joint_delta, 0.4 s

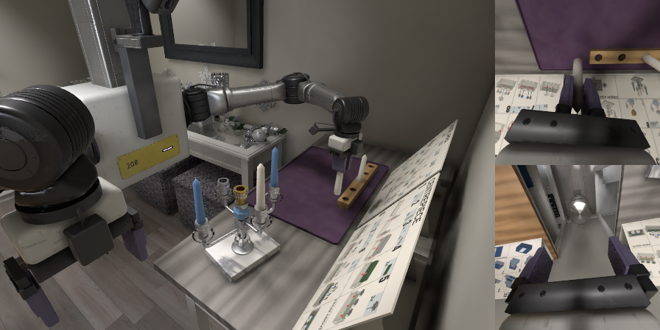R joints 111 57 -87 97 -75 108 -136, 500 -340 332, 0 0 -100, 0 100 0, 94. L joints 97 56 -94 96 -86 92 -151, 545 343 181, 1 0 -100, 19 98 0, 16. Torso joints 354. Base. Camera 779 -399 593, -55 68 -48, 79 62 -2

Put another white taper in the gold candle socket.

R498501499502499498500500 L546428521546552541603495 T502 B500500500
